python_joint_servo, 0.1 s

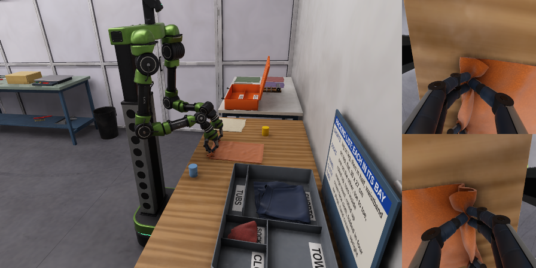R joints -30 -16 115 -18 -66 -143, 379 -72 34, -5 7 -100, -100 5 5, 0, tips 0 -10 145, 12 4 146, -12 3 147. L joints -28 -16 114 -16 -65 -146, 385 80 35, -5 -7 -100, 100 5 -6, 0, tips 0 8 146, 12 -6 147, -12 -5 148. Torso joints 678. Base. Camera 684 -1526 849, -22 88 -42, 97 22 -5
right.servo_j([-0.520, -0.285, 2.000, -0.314, -1.144, -2.495])
right.gripper.move(0.000)
right.move_thumb(0.000, -0.010, 0.145)
right.move_index(0.012, 0.004, 0.146)
right.move_middle(-0.012, 0.003, 0.147)
left.servo_j([-0.481, -0.281, 1.998, -0.287, -1.136, -2.544])
left.gripper.move(0.000)
left.move_thumb(0.000, 0.008, 0.146)
left.move_index(0.012, -0.006, 0.147)
left.move_middle(-0.012, -0.005, 0.148)
torso.move(0.678)
base.move(0.000, 0.000, 0.000)

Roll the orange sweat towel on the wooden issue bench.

right.servo_j([-0.486, -0.249, 1.961, -0.266, -1.166, -2.536])
right.move_thumb(0.000, 0.016, 0.130)
right.move_index(0.012, -0.014, 0.136)
right.move_middle(-0.012, -0.017, 0.135)
left.servo_j([-0.452, -0.243, 1.957, -0.246, -1.162, -2.581])
left.move_thumb(0.000, -0.020, 0.129)
left.move_index(0.012, 0.015, 0.135)
left.move_middle(-0.012, 0.019, 0.135)
